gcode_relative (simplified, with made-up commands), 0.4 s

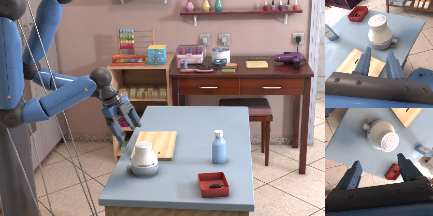R 398 -67 188, 34 15 -93, 51 80 32, 81. L 337 97 128, 60 -62 -50, -80 -50 -34, 36. Base. Camera 876 -1604 830, -21 92 -33, 98 21 -4

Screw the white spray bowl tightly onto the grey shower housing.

T1 G91 G1 X-0.2 Y-0.8 Z-0.2
